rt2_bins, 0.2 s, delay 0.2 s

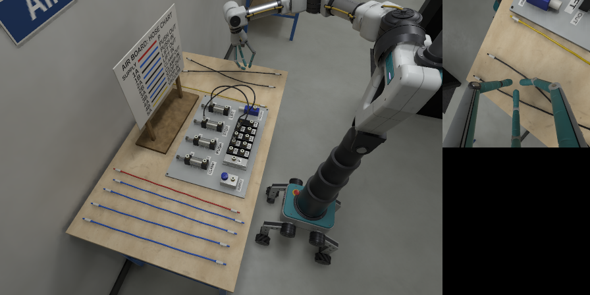R 548 -422 959, -31 0 -95, 95 3 -31, 19, tips 0 -17 199, 14 8 199, -14 8 199. Base. Camera 331 692 1841, 17 -53 -83, -95 -30 -1

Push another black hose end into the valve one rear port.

0 126 130 103 127 127 126 226 128 128 128 128 128 128 128 128 128 128 128 128
